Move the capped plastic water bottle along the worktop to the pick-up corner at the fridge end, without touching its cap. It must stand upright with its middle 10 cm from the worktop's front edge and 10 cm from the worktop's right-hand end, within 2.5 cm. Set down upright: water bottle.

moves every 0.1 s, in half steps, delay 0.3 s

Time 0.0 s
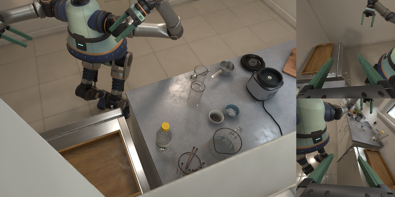C557 R356670440582558494519464408080e287681495 L457653428424553462462512592080e531683475

hold
L507504487502494500500
L519510469504484499500
L530514449506476499500
L537518436508468500500
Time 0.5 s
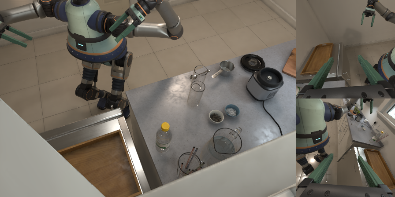C557 R356670440582558494519464408080e287681495 L457653428424553461461512592080e531683475

L542522432508464500500
L542522432508464500500
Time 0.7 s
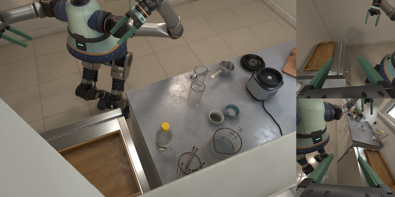C557 R356670440582558494519464408080e287681495 L460654424428554457455510589080e531683476

L542522430509464498500
L542522430509464498500
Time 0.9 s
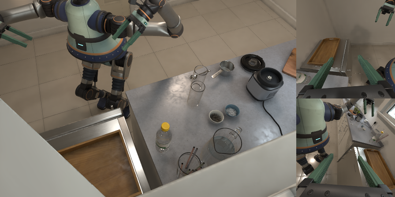C557 R356670440582558494519464408080e287681495 L464657416434556450444507583080e531682477

L544522432508464500500e498490489
L544522432508464500500
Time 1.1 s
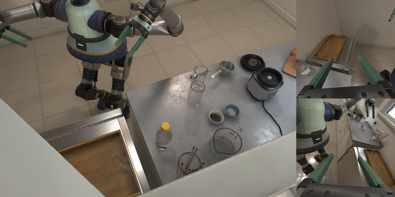C557 R356670440582558494519464408080e287681495 L469659409441558444433505574080e531681479

L544522432509466498500
L542522433507466497500
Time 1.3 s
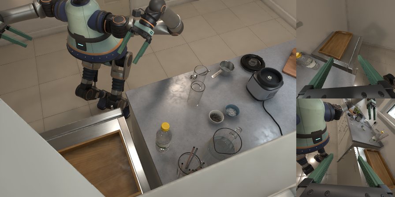C557 R356670440582558494519464408080e287681495 L473662401449560438424503565080e531679478

L543522434506464499500
L543522434508464500500
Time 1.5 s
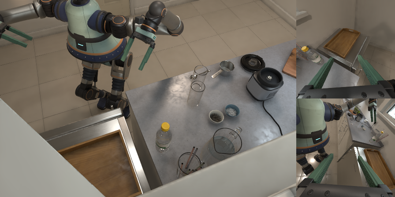C557 R356670440582558494519464408080e287681495 L478664393458562434416501554080e530678476

L543522434509464498500
L543522434509464498500
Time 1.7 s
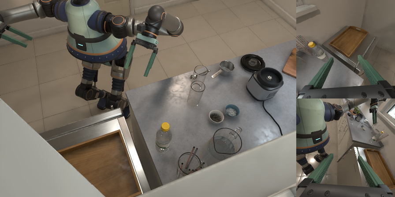C557 R356670440582558494519464408080e287681495 L483667386467565431410500543080e530677473

L543522436509464498500
L543522436509466498500
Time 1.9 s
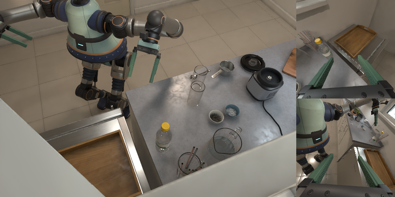C557 R356670440582558494519464408080e287681495 L488669379477567430405499530080e529676469

L543522436508466500500
L545522436508464500500e460528423
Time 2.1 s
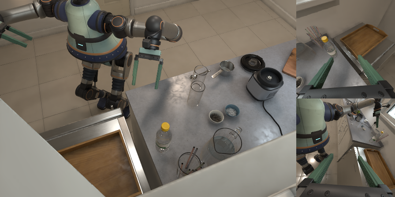C557 R356670440582558494519464408080e287681495 L493672371487570429401499517080e527677462

Re502496502 L539518445507468497500e462514440
L530514456505474497500
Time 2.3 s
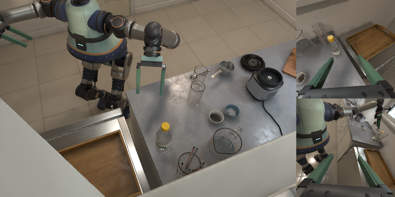C557 R356670440582558494519464408080e287681495 L497674364496572431400499504080e524680453

L519508471502484498500
hold
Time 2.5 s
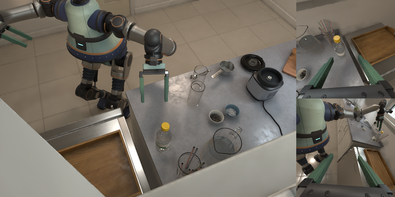C557 R357670439582558494519464408080e287681495 L502677357505574433400498491080e519683445

L502498500500498498500
hold
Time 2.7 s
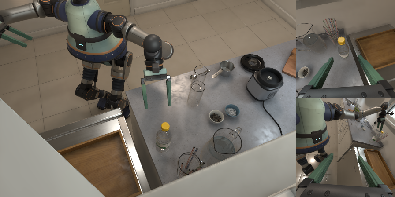C557 R356670440582558494519464408080e287681496 L505678353511576435402500483080e516684439

hold
L500504498
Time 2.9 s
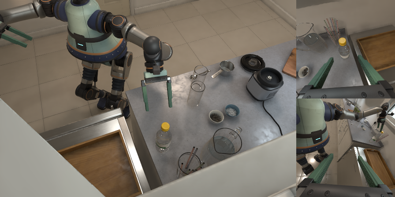C557 R356670440582558494519464408080e287680496 L505678352512576436402500481080e514684438

L503516488
L507532477
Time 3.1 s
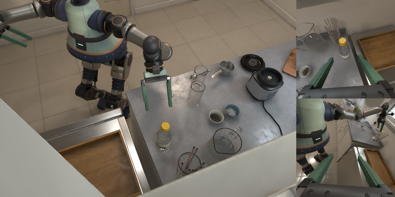C557 R356670440582558494519464408080e287680496 L505678352513576436402500481080e514684438

L510548465
L511558459
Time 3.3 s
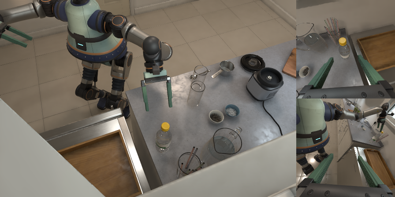C557 R356670440582558494519464408080e287680496 L505679352513576436402500481080e514684438

L512562456
L514562456
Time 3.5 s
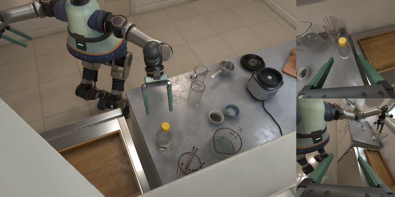C557 R356670440582558494519464408080e287680496 L506683349513576436402500481080e515685438

L512564456
L510562455
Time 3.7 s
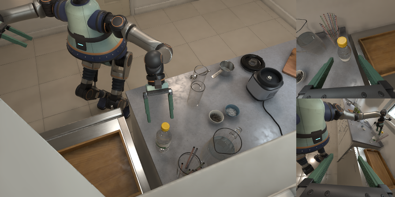C557 R356670440582558494519464408080e287680496 L508690344513576436402500481080e515686438

L509556459
L508550465
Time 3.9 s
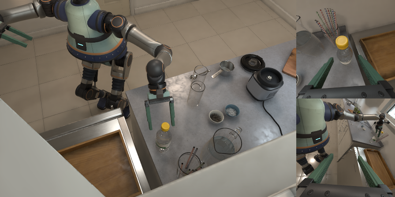C557 R356670440582558494519464408080e287680496 L509697339513576436402500481080e514688438

L506536475
L504524482
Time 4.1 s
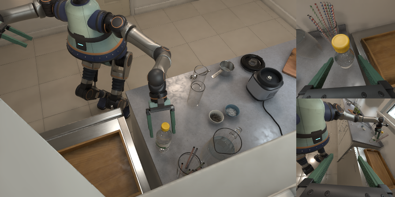C557 R356670440582558494519464408080e287680496 L510704334512576436402500481080e513690436

L502512492
hold
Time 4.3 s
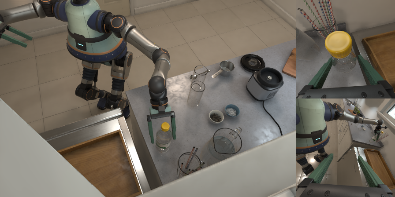C557 R356670440582558494519464408080e287680496 L511709331512576436402500481080e511691435

hold
L500498500500500502495
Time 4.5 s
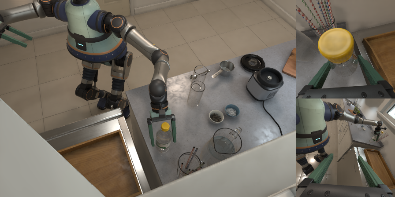C557 R356670440582558494519464408080e287680496 L511711329512576436402500481080e510692434

hold
hold
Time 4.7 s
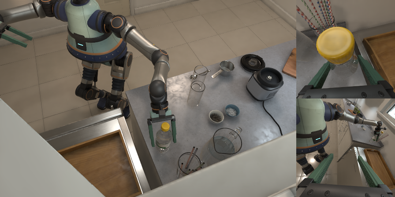C557 R356670440582558494519464408080e287680496 L511711329513576436402500481080e510692434

L500500500500500500495
hold
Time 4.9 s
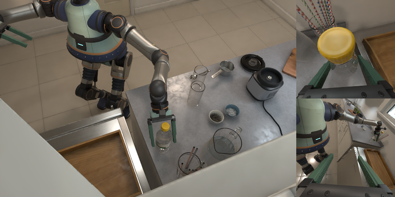C557 R356670440582558494519464408080e287680496 L511711329512576436402500481076e510692434

L500500500500500500495
hold
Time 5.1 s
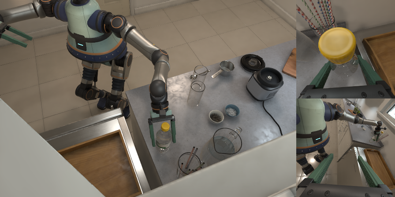C557 R356670440582558494519464408080e287680496 L511711329512576436402499481071e510692434

L498500500500500500495
hold
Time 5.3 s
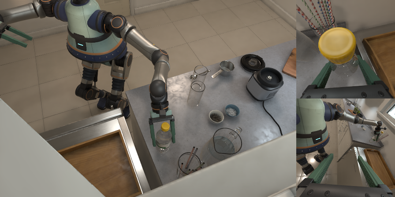C557 R356670440582558494519464408080e287680496 L511711329512576436402500481066e510692434

hold
L498498500
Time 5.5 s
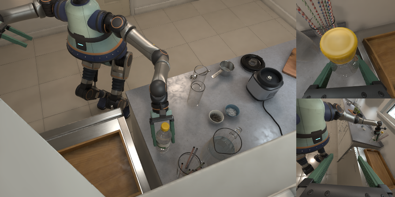C557 R357670440582558494519464408080e287680496 L511711329512576436402499481065e510692434

L498490500500500500495
L500480500
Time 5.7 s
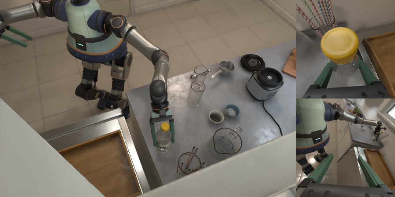C557 R357670440582558494519464408080e287680496 L511711329512576436402500481064e510692434

L502466500498500500504
L500462502
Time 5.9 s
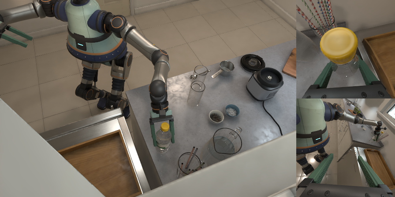C557 R357670439582558494519464408080e287680496 L511711329512576436402500481064e510692434

L500472502
L500486502
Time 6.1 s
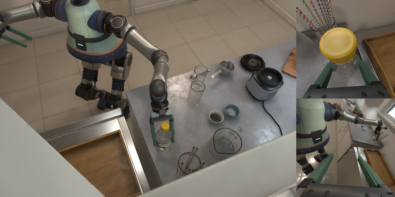C557 R357670439582558494519464408080e287681496 L511709329512576436402500481064e510692433

hold
hold
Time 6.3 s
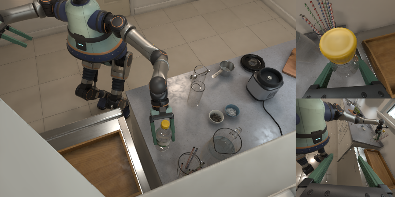C557 R357670439582558494519464408080e287680496 L511705329512576436402500481064e509691432

hold
L498494520500498500500
L495492542500496500500
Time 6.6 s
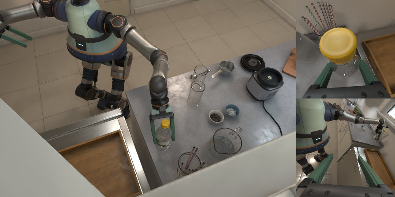C557 R357670439582558494519464408080e287680496 L511705329512576436402500481064e509691432

L490490563500494500500
L487490577500494500500
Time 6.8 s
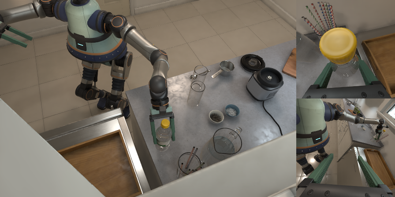C557 R357670439582558494519464408080e287680496 L511705330512576436402500481064e509691432

L484492591500492500500
L483492603500492500500
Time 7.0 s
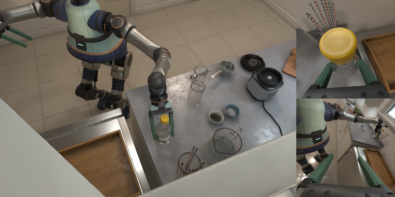C557 R357670439582558494519464408080e287680496 L511704335514575436402500479064e512690436

L482494609502492500500e539422599
L482496609502490500500
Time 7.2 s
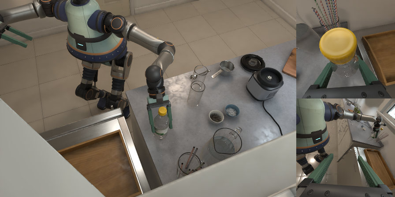C557 R357670439582558494519464408080e287680496 L509704344516575436403500477064e518688443

L482498609502490502500
L482502607502490502500
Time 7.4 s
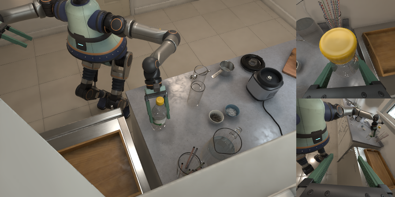C557 R357670439582558494519464408080e287681496 L507703355518575436404500474064e524679454

L483508603502490500500
L485512595502492500500
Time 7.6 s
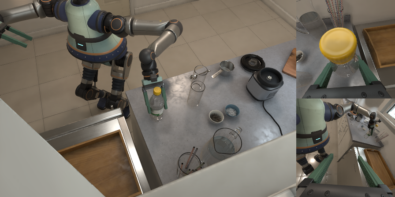C557 R357670439582558494519465408080e287681495 L505703367520575437405500470064e527671464

L489520575
L492528554
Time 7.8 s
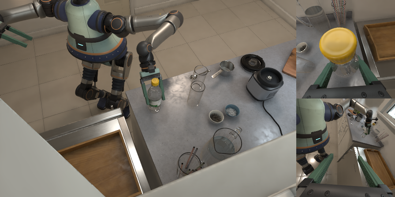C557 R357670440582558494519464408080e287681495 L504703376521575438405500468064e528666475

L496528528
L500522510
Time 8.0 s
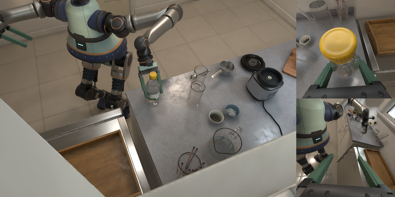C557 R357670439582558494519464408080e287681495 L502705386523576439406500465064e528663483

L500510502
L500502502
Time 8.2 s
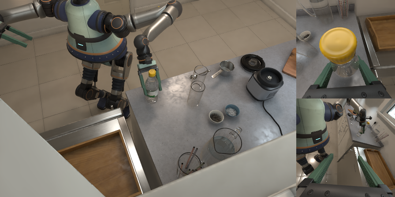C557 R357670440582558494519464408080e287681495 L501709393523576439406500465064e528661489

hold
hold
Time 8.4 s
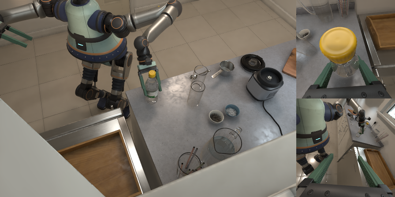C557 R357670439582558494519464408080e287681495 L501711394523576439406500465064e527661490

L500504500500500500517
hold
hold
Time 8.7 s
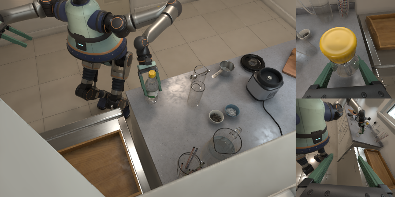C557 R356670440582558494519464408080e287681495 L501711394523576439406500465064e527661490

hold
L498494508
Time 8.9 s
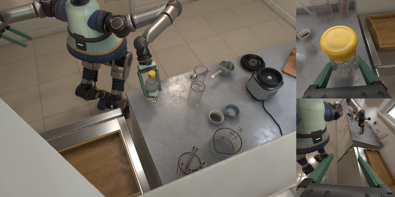C557 R356670440582558494519464408080e287681496 L501711394523575439406500465071e527661490

L494482519
L486464534
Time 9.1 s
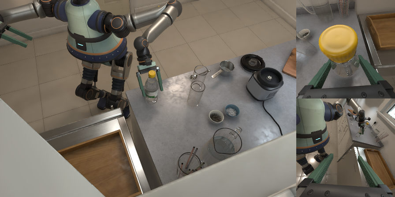C557 R356670440582558494519464408080e287681496 L501711394523576439406500465080e527661490

L481450547
L478442554
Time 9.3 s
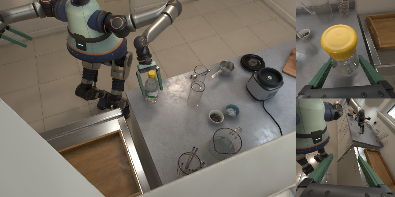C557 R356670439582558494519464408080e287681496 L500711395523576439406500465080e527661491

L477438556
L477438556502500500500e498512526
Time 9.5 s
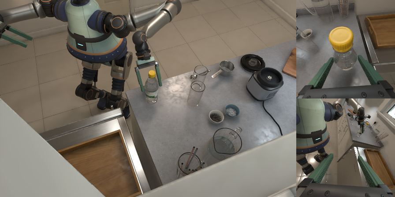C557 R356670440582558494519464408080e287681495 L499706399523575439406500465080e527661494

L478438554e506526508
L482444545e504514501
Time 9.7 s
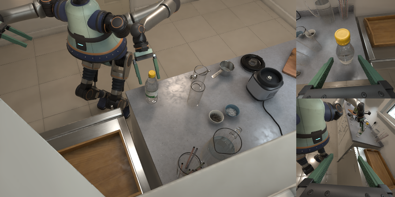C557 R356670440582558494519464408080e287681495 L496699405523575438406500465080e526660499

L486456534
L491472523
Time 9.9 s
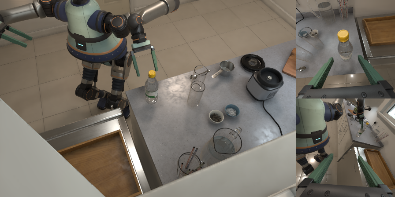C557 R356670440582558494519464408080e287681495 L494692412523575439407500464080e525661502

hold
L500498502
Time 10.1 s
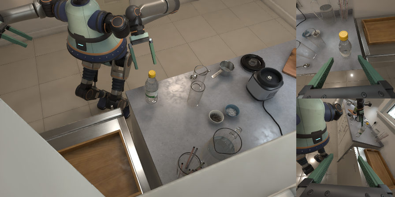C557 R357670440582558494519464408080e287681495 L492686416523575439407500464080e526663502

hold
hold
